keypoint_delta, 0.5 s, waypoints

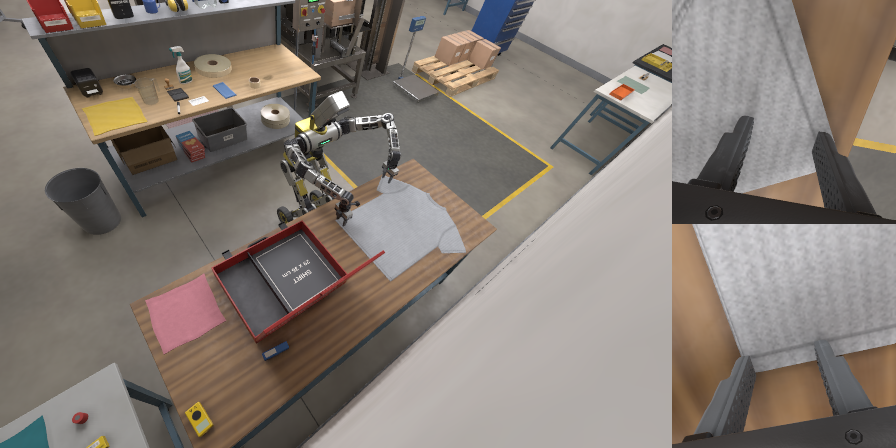R 232 1485 1122, 0 100 -1, 61 0 -79, 49. L 552 1484 1516, -1 100 0, -61 -1 79, 49. Base. Camera 1512, 11 80 59, 99 -13 0

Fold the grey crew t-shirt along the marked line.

R501505502501499501501499501 L499505501501500500501499500 B500500500
